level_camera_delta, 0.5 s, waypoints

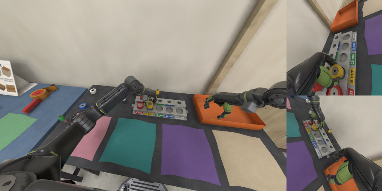R 344 380 287, 0 100 0, -41 0 91, 52, tips 15 13 125, 24 80 126, 6 81 126, -10 40 66, -21 39 59. L 43 485 428, 0 100 -1, -87 0 -49, 39, tips 15 -21 124, 24 -74 126, 6 -75 125, -10 -42 56, -22 -42 51. Base. Head 9 43. Camera 1398, 0 69 72, 100 0 0

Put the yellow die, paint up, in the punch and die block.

R500500500t500499500i500500500m500500500r500500500l499500500 L501514500500500500485t501476494i498514497m500512496r500500500l500500500 B500500500
